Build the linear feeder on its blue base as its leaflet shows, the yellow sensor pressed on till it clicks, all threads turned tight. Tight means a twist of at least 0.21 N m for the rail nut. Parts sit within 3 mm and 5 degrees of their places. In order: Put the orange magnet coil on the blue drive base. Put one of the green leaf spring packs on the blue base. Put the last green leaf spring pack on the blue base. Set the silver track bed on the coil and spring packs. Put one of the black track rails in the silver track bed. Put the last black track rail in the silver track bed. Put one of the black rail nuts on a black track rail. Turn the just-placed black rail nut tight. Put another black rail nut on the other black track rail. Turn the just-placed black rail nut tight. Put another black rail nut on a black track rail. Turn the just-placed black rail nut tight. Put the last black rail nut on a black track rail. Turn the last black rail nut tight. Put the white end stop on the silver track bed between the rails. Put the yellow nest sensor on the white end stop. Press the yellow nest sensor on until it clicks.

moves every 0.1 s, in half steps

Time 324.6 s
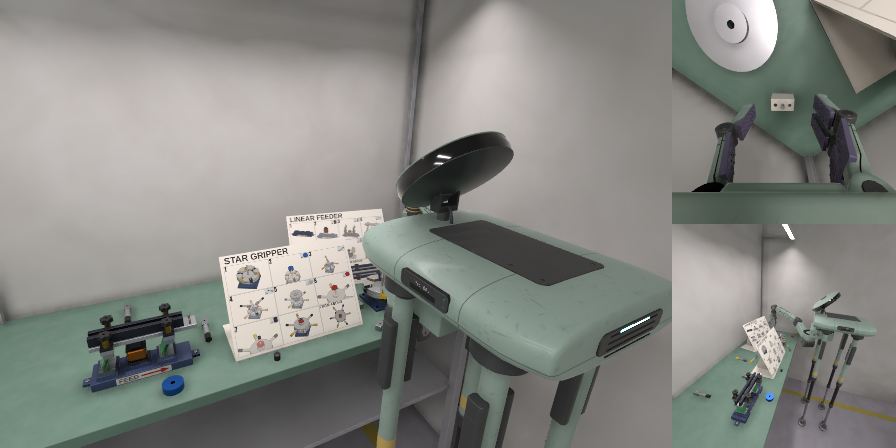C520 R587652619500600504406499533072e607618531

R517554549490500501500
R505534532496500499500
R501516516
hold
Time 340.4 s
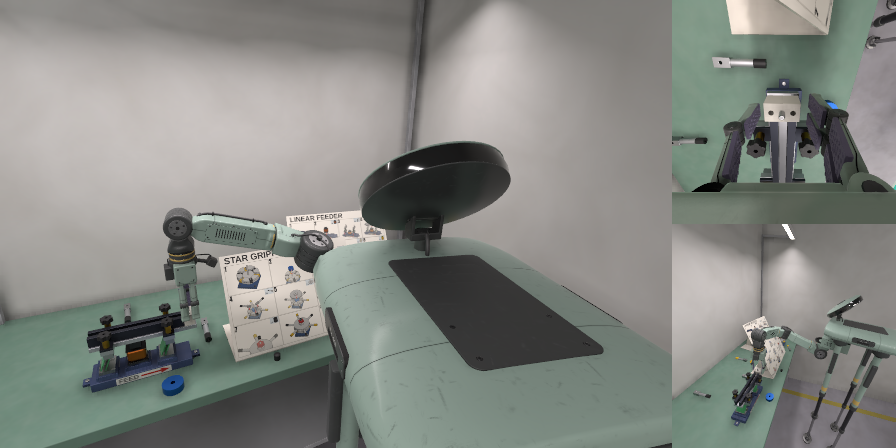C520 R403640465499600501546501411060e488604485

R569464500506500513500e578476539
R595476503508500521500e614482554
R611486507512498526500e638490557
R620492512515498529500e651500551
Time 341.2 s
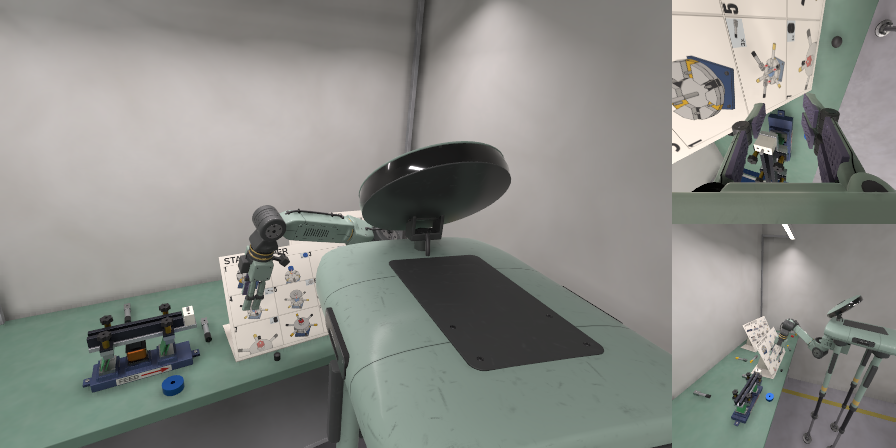C520 R447632469471594517543529415047e539603501

R619506529500500487500e597526503
R618508532497500482500e589528499
R616508532496498480500e595514484
R617508534494498479500e606502471
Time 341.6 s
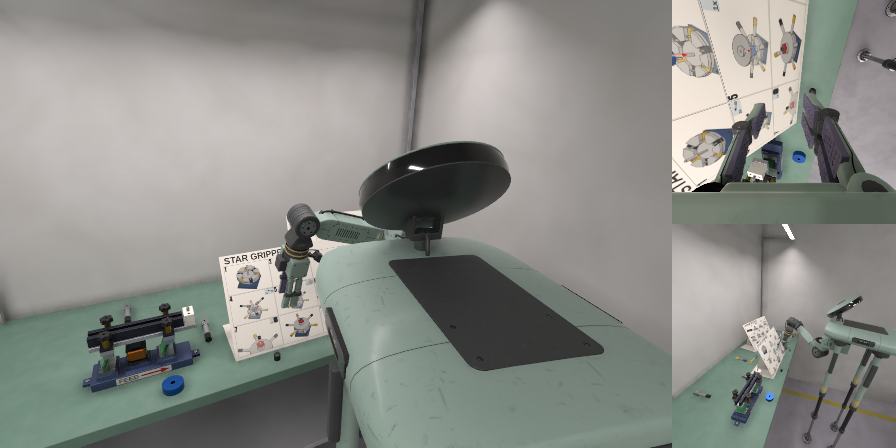C520 R472634475480597517546524415047e561608500

R618508538492500479500e614492454
R614510539492500481500e611492444
R613512542493498483500e610494434
R613510544496498487500e608492422
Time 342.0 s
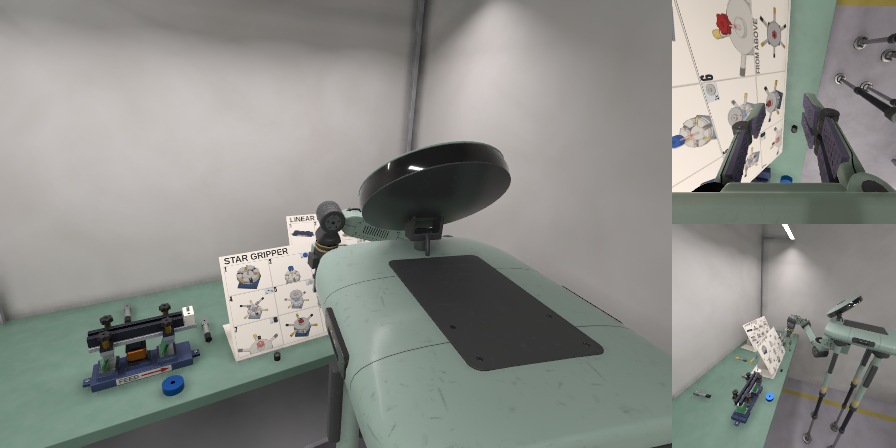C520 R496636483492599512550514414047e585608488

R612510546499500490500e604498415
R612512548502500493500e597500406
R610514549507498494500e588504403
R608512549511498495500e574500399
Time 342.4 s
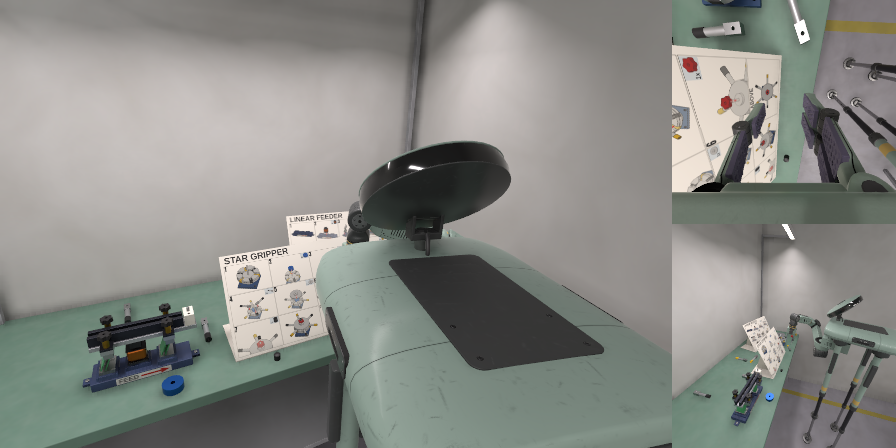C520 R517638492496599512551512415047e606608469

R602512547513500494500e561508409
R563508529509500495500e533512450
R525504513e510506485
hold
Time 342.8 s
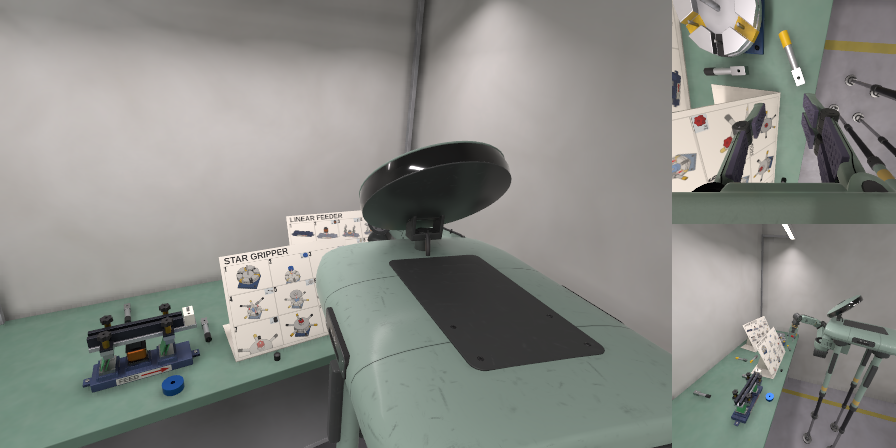C520 R534640499499598519552517416047e614610457

hold
R544506520507500496500e519496457
R588512545515500494500e537512427
R610516555516500491500e539530428
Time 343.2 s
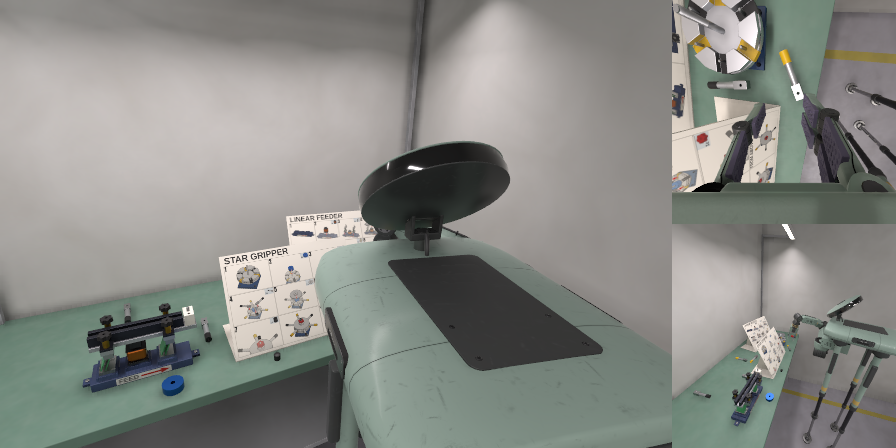C520 R543641504502597524552519417047e618610449

R606516556516498489500e530532441
R604516557513498488500e524508432
R608514556513500488500e516504441
R608514556511500488500e511514461
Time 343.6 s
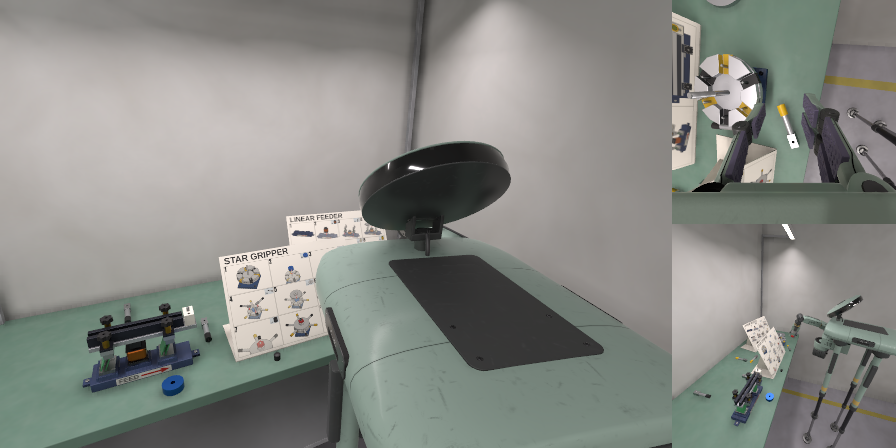C520 R563645514508595531555522419047e623614436

R609518559509500487500e511522474
R605518559505500488500e509522487
R606518556503502489500e507522494
R609518557501502489500e504518501
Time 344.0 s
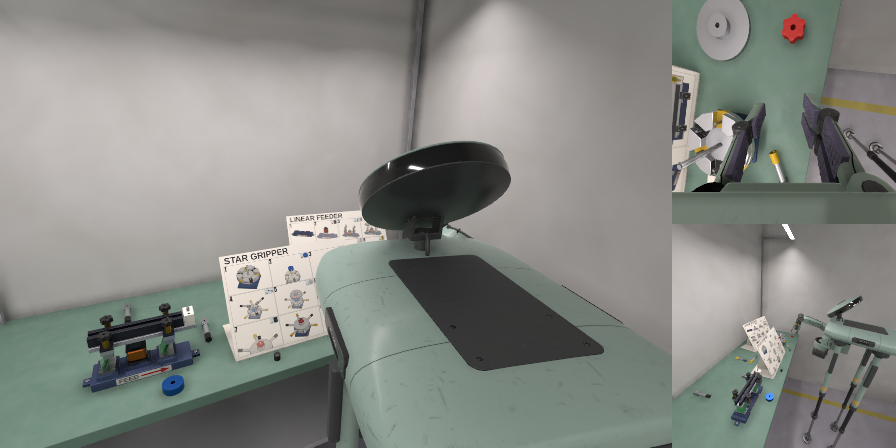C520 R588649527516592535557521420047e624619433

R604520557499500490500e501512510
R606520556497500488500e497504520
R606522556492502488500e494500529
R608522556490502486500e490498543
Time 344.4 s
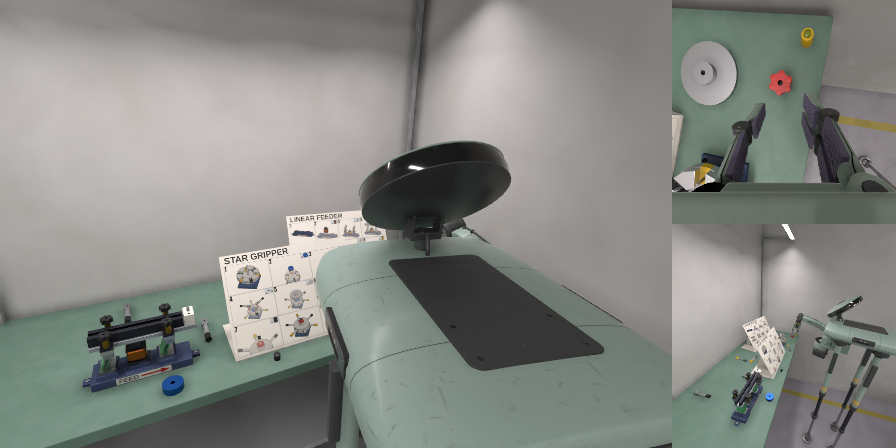C520 R608652537522592533558515420047e624620437

R603524553488502487500e487498548
R602524549488502489500e486502546
R592522542491502492500e486504546
R570516531494502495500
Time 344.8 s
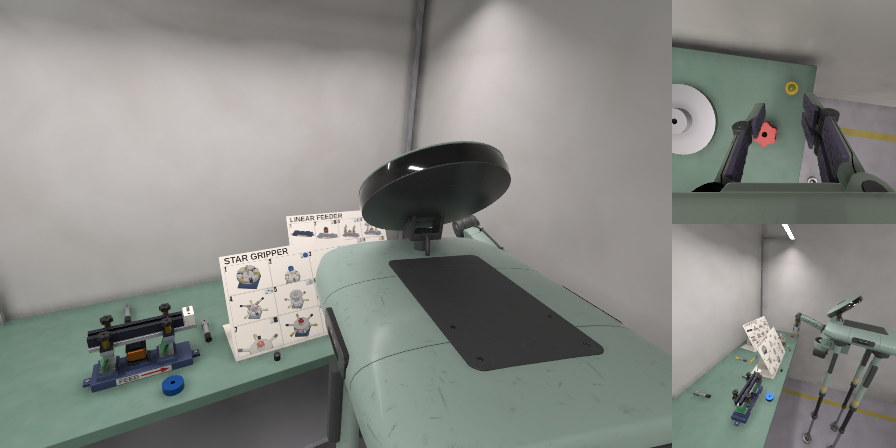C520 R632658549529593523557502418047e621621447

R544510520
R520506511
R506502505501500498500
hold
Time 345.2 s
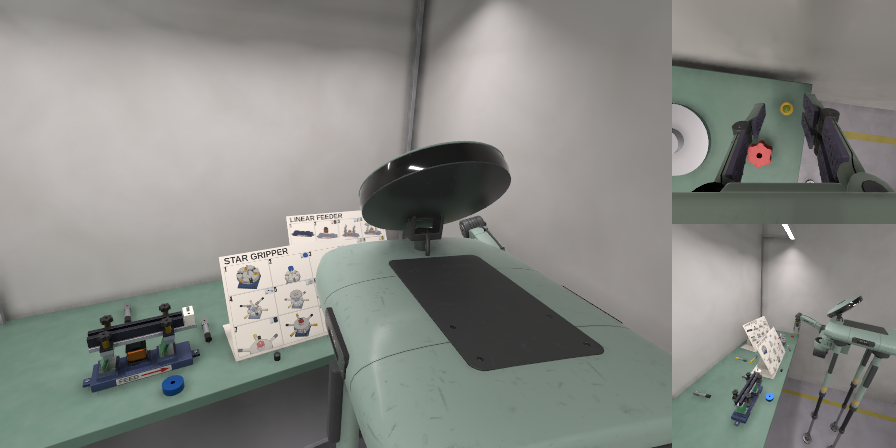C520 R638659551530593521557501418047e620622450

R500500500
hold
hold
hold
R500510500500500500496
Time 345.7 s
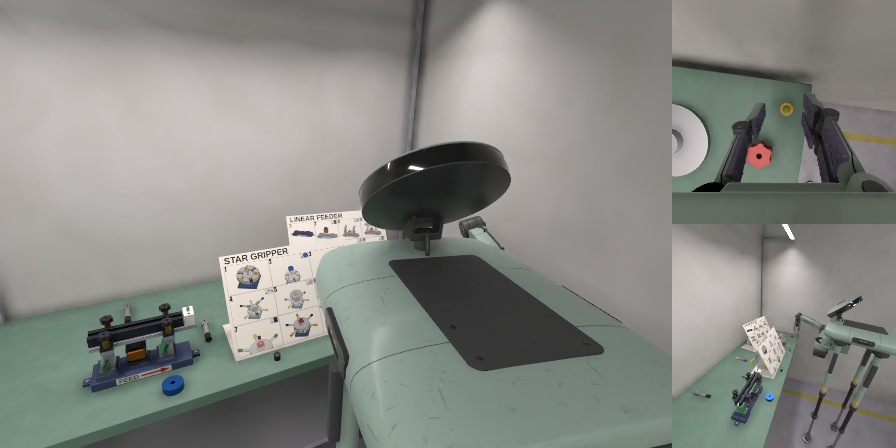C520 R638659551531593522557500418047e620622450

R501522498500500500490
R503538497
R505548496498500501493
R503550497e505518494
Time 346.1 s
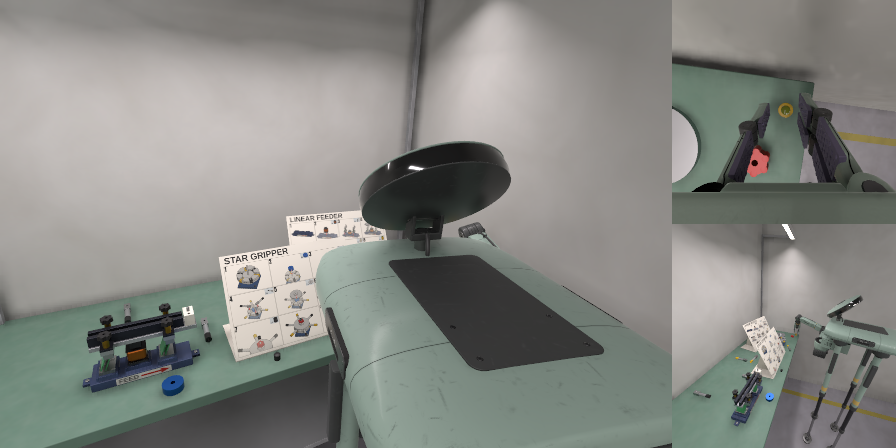C520 R639666551531593521557500418034e622626449

R501542498
R499526498
R500516500
R500506500
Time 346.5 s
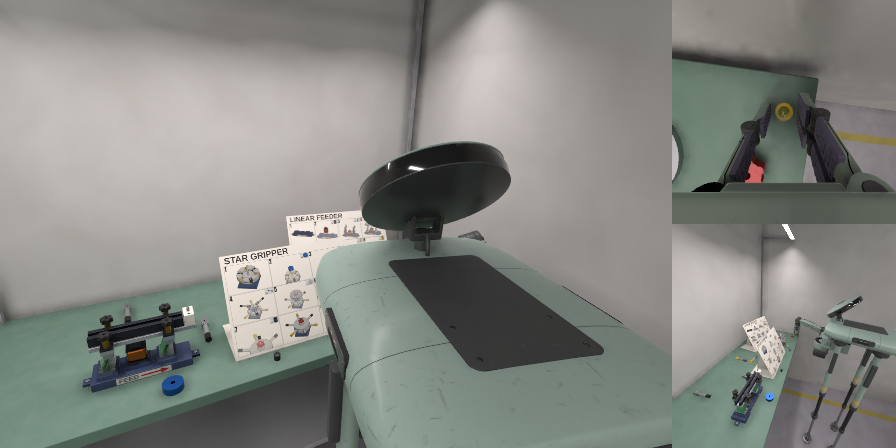C520 R639673551531593521557500418033e622628448

R500502500
hold
hold
R500500500500500500467
hold
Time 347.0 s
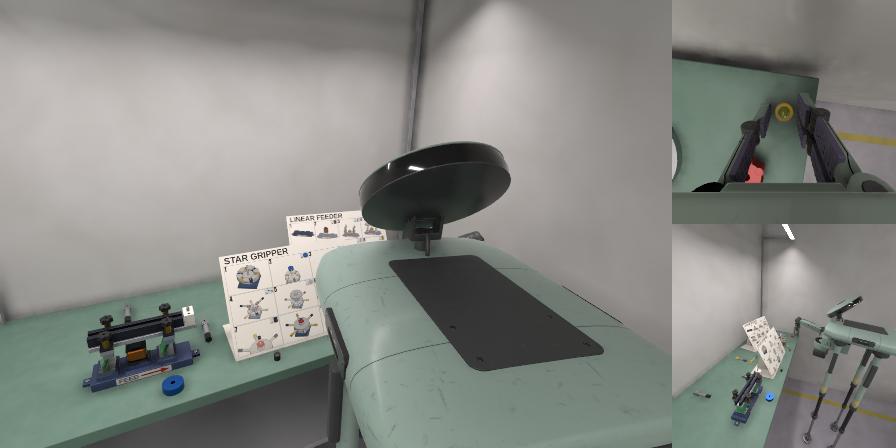C520 R639673551531593521557500418032e622628448

hold
hold
hold
hold
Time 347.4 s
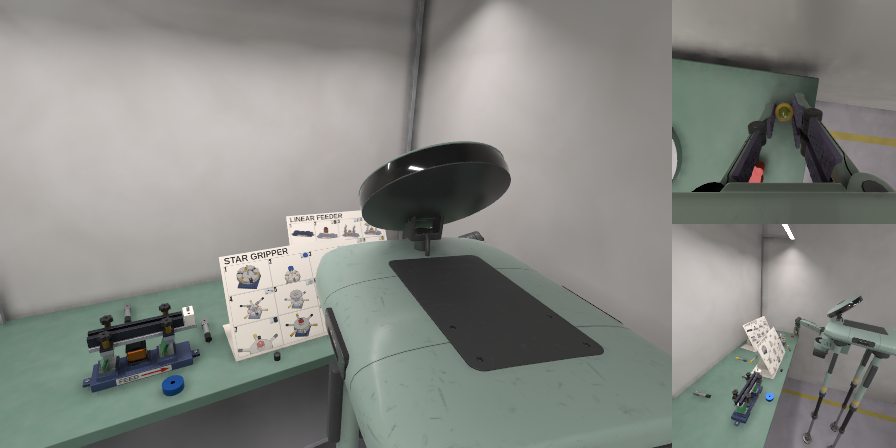C520 R639673550531593521557500418021e622628448

hold
hold
R500492500
R496482499
R483468492500498500500
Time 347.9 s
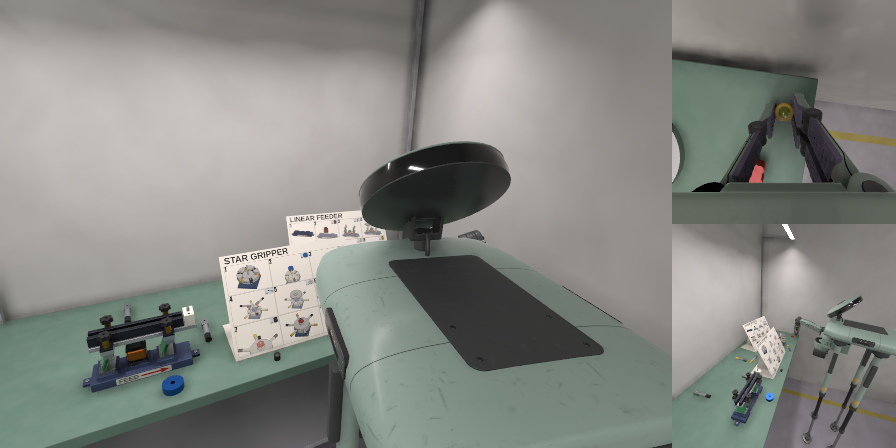C520 R639672550531593521557500418020e622627448

R466460483502494499500
R441452471502488501500
R422452461502482501500e508476458
R409454454505478503500e509478453
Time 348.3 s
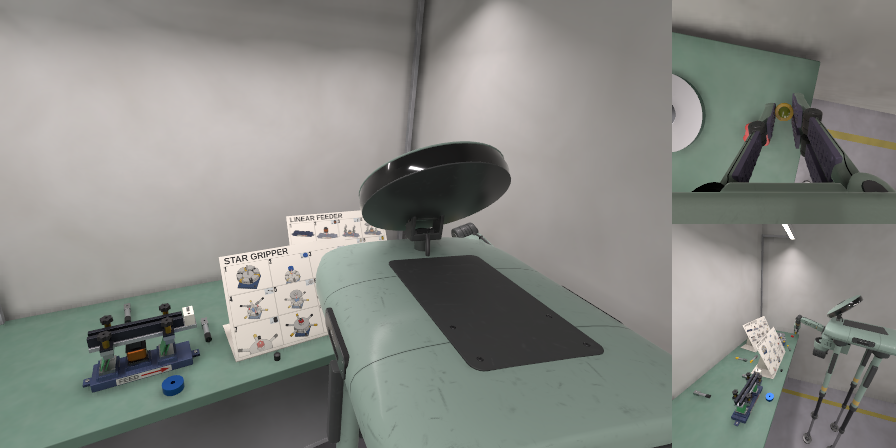C520 R627662545529592526563502423020e623623442

R404458449505476503500e510486449
R401462446505474503500e508492456
R402466445503472503500e505492461
R402468444499472502500e503488468
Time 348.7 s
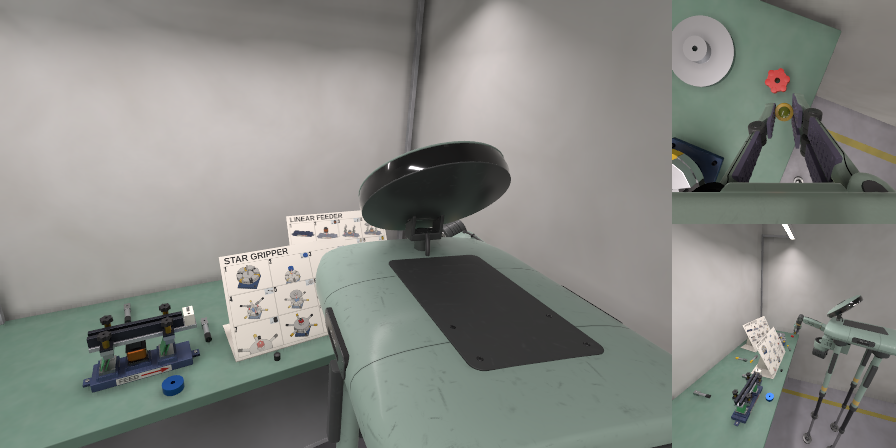C520 R606654534523591535577505436020e625621432

R400470444496470501500e501488481
R398474443494470500500e497482490
R399476442491470498500e496480499
R399478442489468499500e493480511
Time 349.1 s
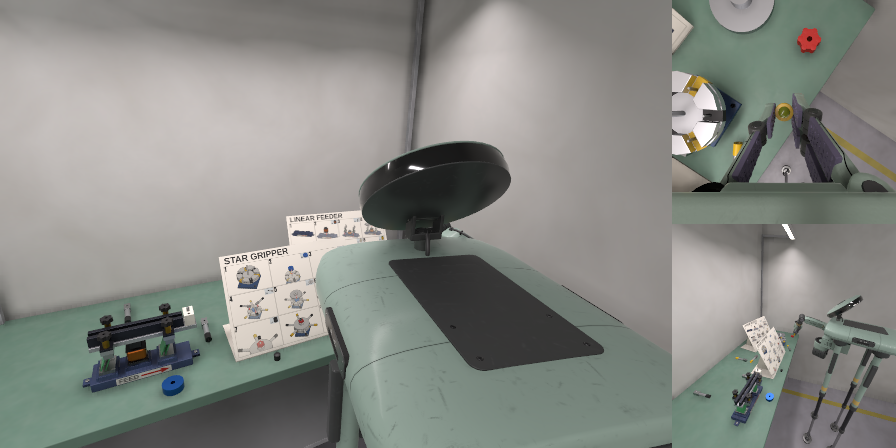C520 R585648522516592536589503454020e625617429

R398478445487466500500e491478519
R394480444485464500500e490478528
R394482446486464502500e486480538
R397482447484464503500e482476545
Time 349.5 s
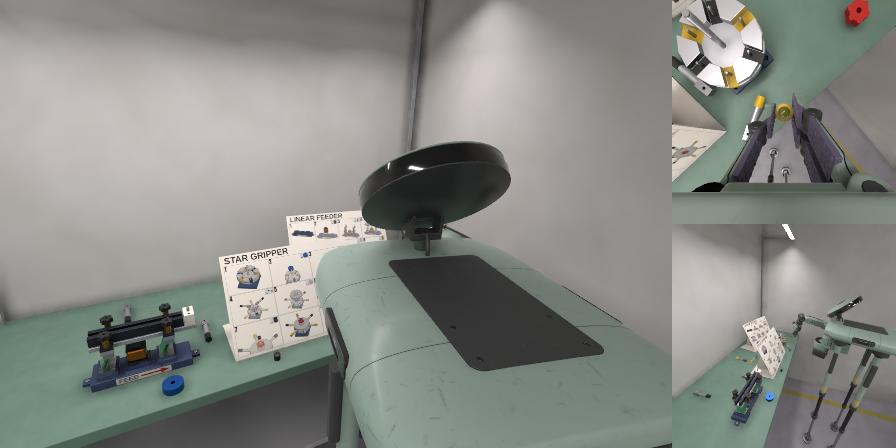C520 R563643510508595531597499477020e622612434

R397482447482464503500e477474555
R393484448480464502500e471470565
R389484449480462502500e463468573
R390484453482462501500e456466576
